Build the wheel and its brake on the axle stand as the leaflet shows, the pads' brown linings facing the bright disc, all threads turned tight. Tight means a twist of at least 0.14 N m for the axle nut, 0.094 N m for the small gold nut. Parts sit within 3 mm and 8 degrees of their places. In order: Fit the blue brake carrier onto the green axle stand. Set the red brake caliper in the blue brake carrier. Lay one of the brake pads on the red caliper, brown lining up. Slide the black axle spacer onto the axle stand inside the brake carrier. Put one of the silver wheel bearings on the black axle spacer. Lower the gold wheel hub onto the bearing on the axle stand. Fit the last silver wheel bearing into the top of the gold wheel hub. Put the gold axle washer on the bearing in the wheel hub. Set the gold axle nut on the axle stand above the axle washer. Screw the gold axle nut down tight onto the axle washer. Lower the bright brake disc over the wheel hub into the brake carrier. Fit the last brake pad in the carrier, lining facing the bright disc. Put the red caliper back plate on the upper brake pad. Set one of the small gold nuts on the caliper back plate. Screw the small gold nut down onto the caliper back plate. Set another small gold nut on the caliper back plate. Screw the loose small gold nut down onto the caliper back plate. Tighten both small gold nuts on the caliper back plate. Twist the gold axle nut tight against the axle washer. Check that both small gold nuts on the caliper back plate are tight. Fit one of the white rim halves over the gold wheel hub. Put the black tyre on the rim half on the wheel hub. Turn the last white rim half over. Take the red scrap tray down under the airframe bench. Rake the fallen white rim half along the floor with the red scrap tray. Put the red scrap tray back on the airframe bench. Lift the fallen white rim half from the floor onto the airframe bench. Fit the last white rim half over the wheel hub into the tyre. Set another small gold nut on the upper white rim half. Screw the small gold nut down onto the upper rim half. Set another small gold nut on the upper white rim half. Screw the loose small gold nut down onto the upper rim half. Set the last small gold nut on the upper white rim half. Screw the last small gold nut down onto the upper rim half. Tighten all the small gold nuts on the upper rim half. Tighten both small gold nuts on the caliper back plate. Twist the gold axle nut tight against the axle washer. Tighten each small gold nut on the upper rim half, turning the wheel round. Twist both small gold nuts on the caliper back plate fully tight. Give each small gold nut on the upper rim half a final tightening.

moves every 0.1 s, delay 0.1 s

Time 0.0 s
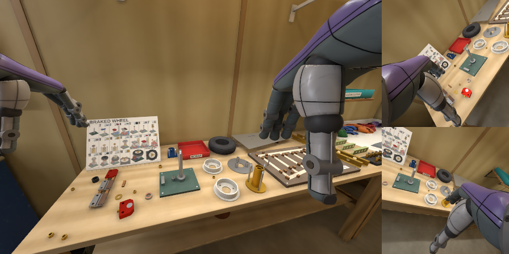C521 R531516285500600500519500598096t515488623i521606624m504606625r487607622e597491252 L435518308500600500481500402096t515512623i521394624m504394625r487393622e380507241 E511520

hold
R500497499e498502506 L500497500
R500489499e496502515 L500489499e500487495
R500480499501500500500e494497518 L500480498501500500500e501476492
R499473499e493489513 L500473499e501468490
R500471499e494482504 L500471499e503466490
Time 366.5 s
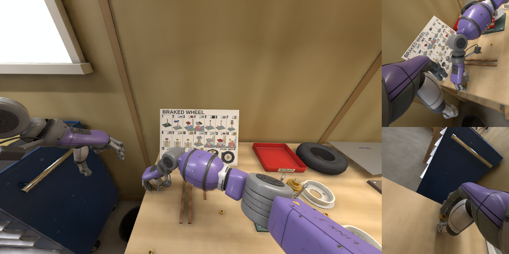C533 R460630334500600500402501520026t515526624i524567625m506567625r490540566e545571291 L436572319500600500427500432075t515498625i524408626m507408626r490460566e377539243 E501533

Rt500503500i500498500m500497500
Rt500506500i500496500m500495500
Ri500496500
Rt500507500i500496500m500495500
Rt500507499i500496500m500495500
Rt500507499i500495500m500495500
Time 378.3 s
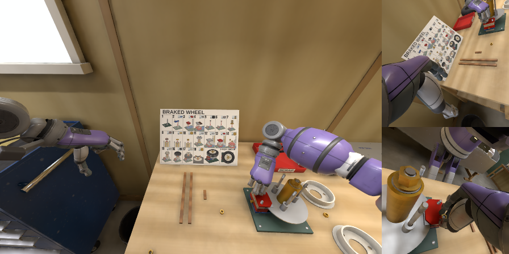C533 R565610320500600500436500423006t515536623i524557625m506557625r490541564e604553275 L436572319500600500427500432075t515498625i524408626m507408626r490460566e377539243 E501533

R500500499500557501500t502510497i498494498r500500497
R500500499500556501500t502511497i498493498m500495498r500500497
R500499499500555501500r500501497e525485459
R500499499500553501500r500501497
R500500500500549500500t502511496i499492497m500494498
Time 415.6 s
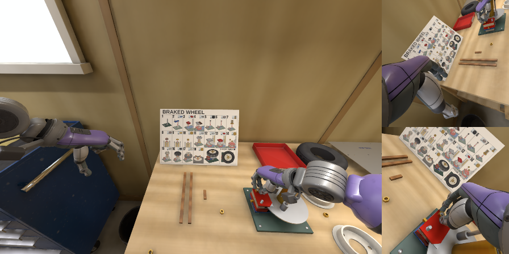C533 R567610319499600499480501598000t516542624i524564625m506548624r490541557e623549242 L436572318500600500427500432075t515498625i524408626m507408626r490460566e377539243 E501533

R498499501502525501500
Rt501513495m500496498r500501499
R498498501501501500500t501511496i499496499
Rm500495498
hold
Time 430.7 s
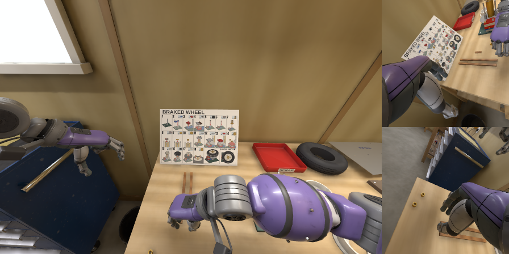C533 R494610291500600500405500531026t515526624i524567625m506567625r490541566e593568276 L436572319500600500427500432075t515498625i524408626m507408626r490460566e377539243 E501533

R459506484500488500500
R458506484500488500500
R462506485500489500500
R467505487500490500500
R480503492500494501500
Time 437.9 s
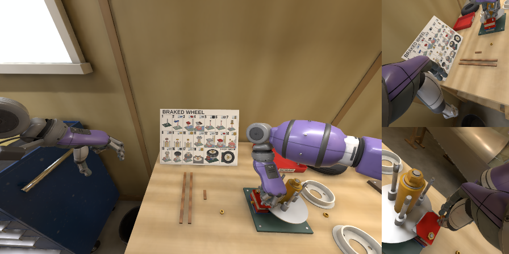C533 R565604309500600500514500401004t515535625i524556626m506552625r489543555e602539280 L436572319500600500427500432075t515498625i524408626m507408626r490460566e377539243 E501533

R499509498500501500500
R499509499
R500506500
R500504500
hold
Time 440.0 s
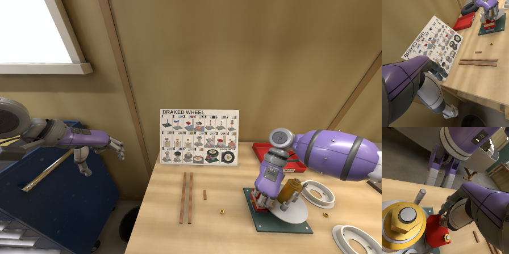C533 R564610310500600500432500426003t514536625i524556626m506553625r489543555e612542269 L436572319500600500427500432075t515498625i524408626m507408626r490460566e377539243 E501533

R502500499500556501500
R502500499500555501500t502514495
R502500499500554500500e518489458
R502500499500553500500
R501500499501546501500
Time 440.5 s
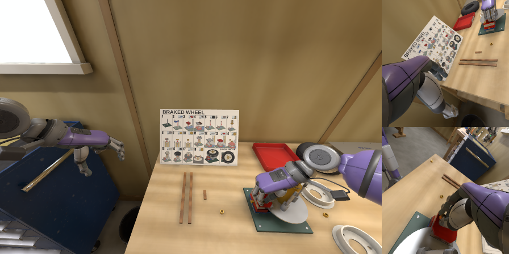C533 R565609310501600500401501516003t514537624i524556626m506554625r489543555e623539248 L436572319500600500427500432075t515498625i524408626m507408626r490460566e377539243 E501533

R501500499501540501500m499492496
R500500498500536501500
R500500499500535500500
R500500499500536500500
R500500499500536500500
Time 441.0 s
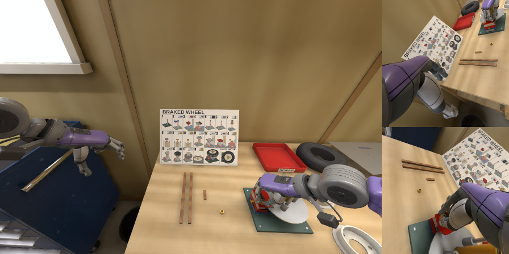C533 R565609309501600500436501577003t515537624i524557626m505553625r489543555e626537237 L436572319500600500427500432075t515498625i524408626m507408626r490460566e377538243 E501533

R500500500501529501500
R500499500501516501500
hold
hold
R500500500
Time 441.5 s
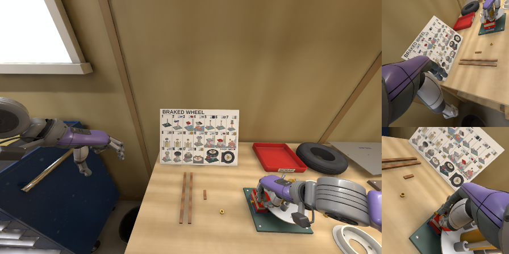C533 R565609309500600500471500596003t515536625i524556626m505552625r489543555e626538237 L436572318500600500427500432075t515498625i524408626m507408626r490460566e377539243 E501533

R500500500500499500500t501508497i499494498m500496498
R500500500500498500500t500501500i500499500m500499500
R500500500500495500500t500499500i500501500m500501500
R500500500500492500500t500499500i499502500m500502500
R500501500499486499500t500499500i499502500m500503500
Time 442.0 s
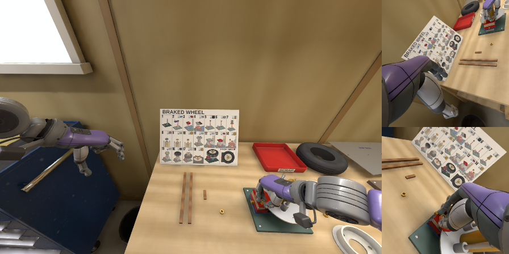C533 R565609309500600501466499594006t515534625i525557626m505553625r489543555e626538237 L436572319500600500427500432075t515498625i524408626m507408626r490460566e377539243 E501533

R500501499499476499500t500498500i500503500m500503500
R500501500500468500500t500495499i500506499m500509500r500498503
R500500501500465500500t500497499m501510500r501497506
R500499501500463500500i500502500m501509500r501498507
R500499501500463500500m501502500r500499506
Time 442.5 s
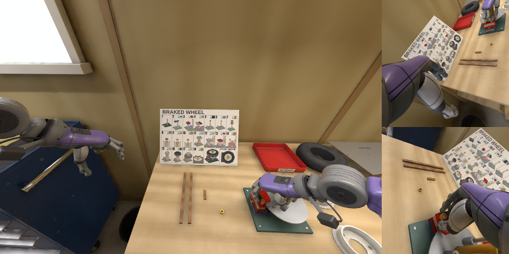C533 R565610309501600500426501567018t515530624i524564625m506563625r490541560e626537238 L436572319500600500427500432075t515498625i524408626m507408626r490460566e377539243 E501533

R500500500500461501500m500499500r500500504
R500500500500454500500r500500503
R499500501500447500500e486508539
R499499501500443500500
R499499501500442500500
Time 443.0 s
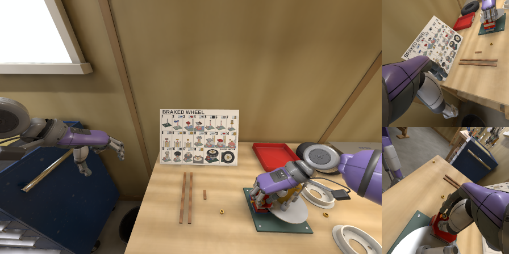C533 R565610309500600501400500492018t515530624i524563626m506564625r490541566e622540250 L436572319500600500427500432075t515498625i524408626m507408626r490460566e377539243 E501533

R499500501500443500500e474506545
R499501500500443499500
R500500500500442498500
R500500500500442498500e472501534
R500500501500443498500
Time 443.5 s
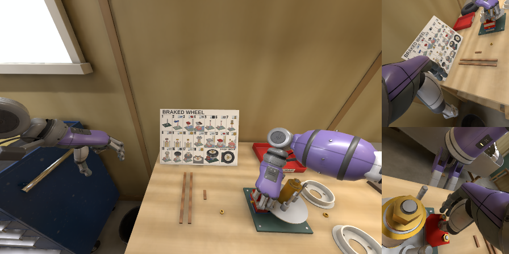C533 R565609310499600501455500411018t515530624i524563626m506564625r490541566e610543271 L436572319500600500427500432075t515498625i524408626m507408626r490460566e377539243 E501533

R500500501500447499500
R500501500500468499500
R500501500500488499500
R501500500500498499500
hold
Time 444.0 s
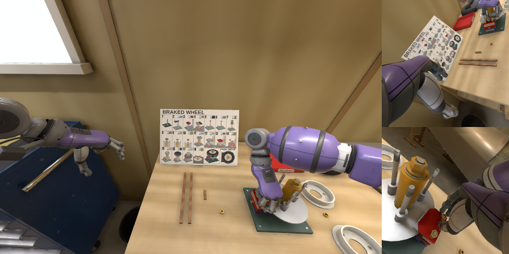C533 R564610310499600500513500401018t515530624i524563626m506564625r490541566e602543280 L436572319500600500427500432075t515498625i524408626m507408626r490460566e377539243 E501533

R500500500t500502501i500495500m500498501
R500501500500502500500t500503501i500493500m500496501
R500501500500503500500t500504500i500493499m500495500
R500500500500504500500t500506500i499493500m500494500e501497500
R500500500501506500500t500506500i499499500m500499500
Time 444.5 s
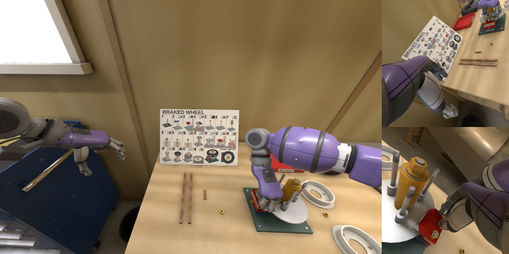C533 R565610310500600500510500401010t515534625i524557626m506560626r490541566e601544280 L436572319500600500427500432075t515498625i524408626m507408626r490460566e377539243 E501533

R500500500501509500500t500505500i499500499
R500500500500515500500t501504498i499494498m500496498
R500500500500531500500t501508497i499490498m500492497r500500498
R500500500500547500500t502513495i498488497m500490496r500500497e519500480
R501500500500555501500t502514495m500492496r500500497
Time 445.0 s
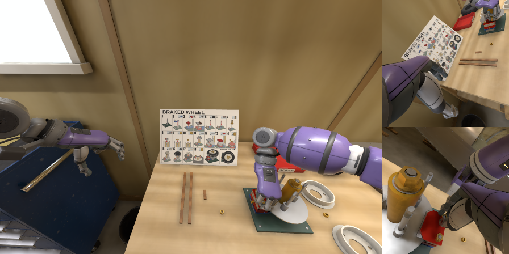C533 R565610310501600501476501403004t515537624i525554626m506558626r490541565e604543278 L436572319500600500427500432075t515498625i524408626m507408626r490460566e377539243 E501533

R501500500500556501500t502513496i498493497m500493497r500500497
R501500500500555501500t502514495i497492497r500500497
R501500500500557500500m499492497r500500497e527493458
R501500499501556500500r500500497
R500499499501556500500i498491496r500501497
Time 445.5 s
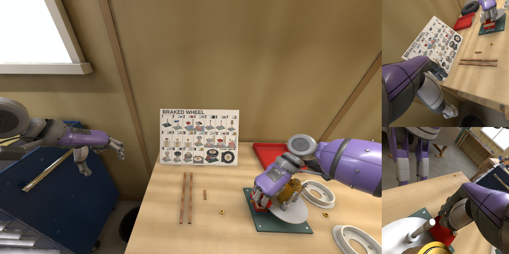C533 R565610310501600500405501470003t515538624i524554626m506557626r490541560e617542261 L436572319500600500427500432075t515498625i524408626m507408626r490460566e377538243 E501533

R501500499501553501500
R501500500501551501500
R501500500501544500500m500492496r500501499
R500500500500538500500
R500500499500535500500
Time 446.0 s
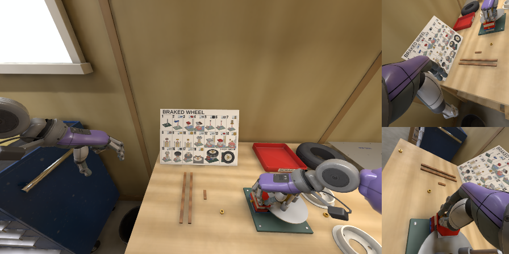C533 R565610309500600500417501555003t515538624i525554626m506557626r490542557e625538241 L436572319500600500427500432075t515498625i524408626m507408626r490460566e377539243 E501533

R500500499501534500500
R500500499501534500500
R500499500500535500500
R500499501500528500500
R501499501501515500500
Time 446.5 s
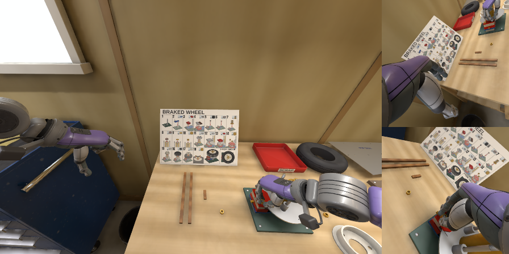C533 R565610309500600500463500593003t515538624i525554626m506557625r490542556e626538237 L436572319500600500427500432075t515498625i524408626m507408626r490460566e377539243 E501533

Rt501511496i497492497m500493497r500501499
Rt501510497i497493498m500494498
Rt501511496i497492497m500494497
Rt501506498i499495498m500497498
R501500501500498500500t500501500i500499500m500500499r500499501
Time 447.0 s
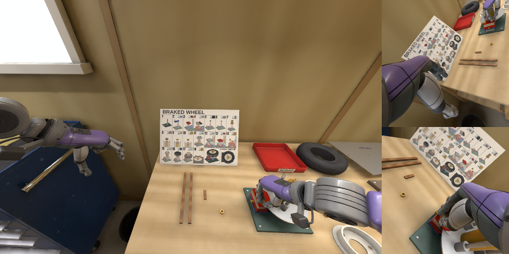C533 R565610309500600500470500595003t515537624i525554626m506557626r490543556e626538237 L436572319500600500427500432075t515498625i524408626m507408626r490460566e377539243 E501533

R501500501500495500500t500499500i500501500m500501500
R501499501500492500500t500499500i500502500m500502500
R501500500499484500500t500498499i500502499m500502500
R501501500499474500500i500502499m500503500
R501501500500467500500t500495500i499508499m500505500r500499503
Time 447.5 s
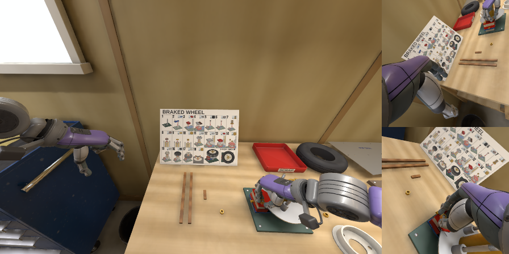C533 R565610309500600500454500589009t515535624i526558626m506559625r490542556e626538237 L436572319500600500427500432075t515498625i524408626m507408626r490460566e377539243 E501533

R501500500500464500500t500497501r500499505
R500499501500463500500i498505500m500502500r500498506
R500500501500462500500t500499500i499500500r500499505
R500500501500459500500m500499500r500499504
R499500501500451500500r500500503e490507532
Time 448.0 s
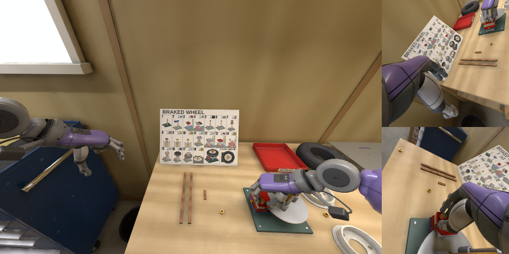C533 R565610309501600500410501543018t515531624i524564625m506564625r490540564e625538241 L436572319500600500427500432075t515498625i524408626m507408626r490460566e377539243 E501533

R499499501500445500500i500499500
R499499501500442500500
R499500500499443500500e477509544
R499500500500443500500
R500500501500444499500
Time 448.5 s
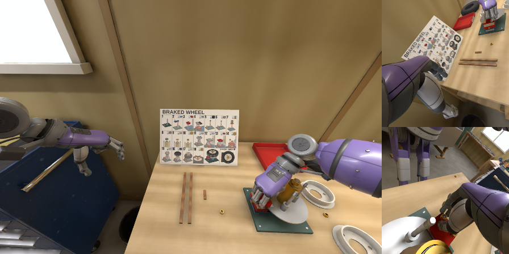C533 R565610310499600501414500449017t515531624i524563625m506563625r490540566e617543260 L436572319500600500427500432075t515498625i524408626m507408626r490460566e377539243 E501533

R500501501500444499500e472501537
R499500501500442498500
R499500500500443498500
R500501500500451499500
R500500500500472499500
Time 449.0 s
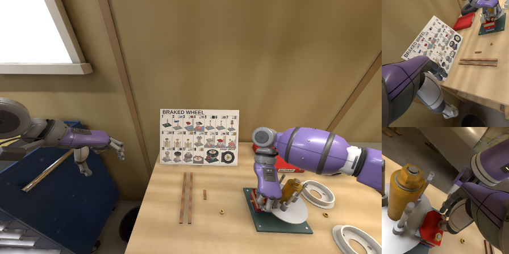C533 R564610310499600500497500400017t515531624i524563625m506563625r490540566e604545278 L436572319500600500427500432075t515498625i524408626m507408626r490460566e377539243 E501533

hold
hold
hold
R500501500500501500500t500504500i500496500m500495500
R500501500500503500500
R501500500500504500500t500504500i500495500m500495500e502497500
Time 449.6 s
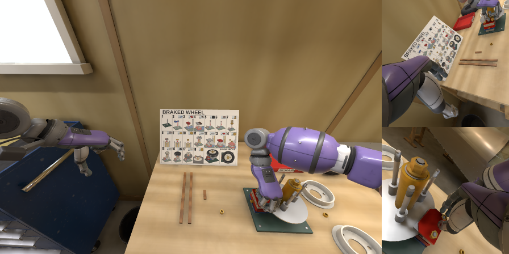C533 R565610310500600500512500401015t515531624i524562625m506562625r490540566e601545280 L436572319500600500427500432075t515498625i524408626m507408626r490460566e377539243 E501533

R501500500500505500500t500504500i500495500m500495500
R500500500501508500500t500499500i500495500m500499500
R500500500501514500500
R501500500500530500500t500506498i499498499m500496498
R501500501500546500500t501511497i498496498m500493497r500500497
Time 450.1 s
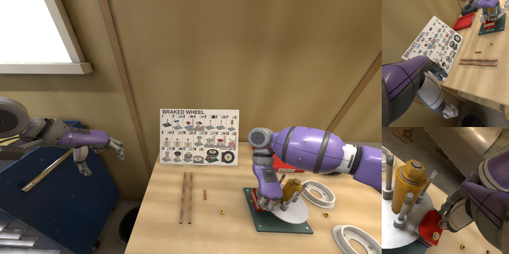C533 R565609310500600501499501400009t515533624i524556626m506558626r490540566e603544279 L436571318500600500427500432075t515498625i524408626m507408626r490460566e377538243 E501533

R501501501500554500500i499497498m500494497e523498474
R501500500500555501500i499496499m499492497r500500497
R501500500500555501500t500509497i499495498m499491496r500500497
R501500500501557501500t500510497
R501500500501557500500t501512496i499494497m500490495r500500497e525490456
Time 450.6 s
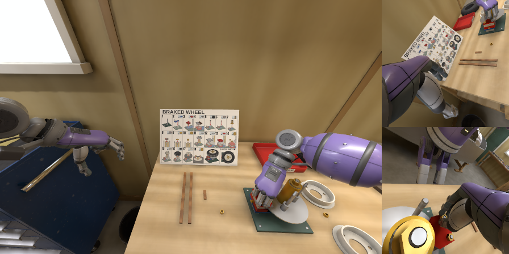C533 R565609309500600500420500439005t515536624i524556625m506558626r490540562e614544265 L436572318500600500427500432075t515498625i524408626m507408626r490460566e377538243 E501533

R501500500501555500500r500500497
R501500500501555500500i499494498
R502500500501553501500t500511496r500501498
R502500500501546501500
R502500500501540500500
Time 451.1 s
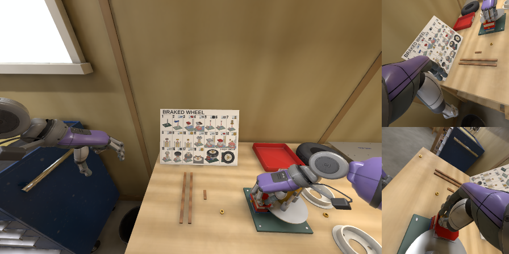C533 R565610309501600500406501534005t516537624i524556625m507559626r490541558e624539244 L436572319500600500427500432075t515498625i524408626m507408626r490460566e377539243 E501533

R501500500500537500500m498489495r500501499
R501500500500536500500
R501500500501536500500
R501500500501535499500r500501499
R501499500501527500500
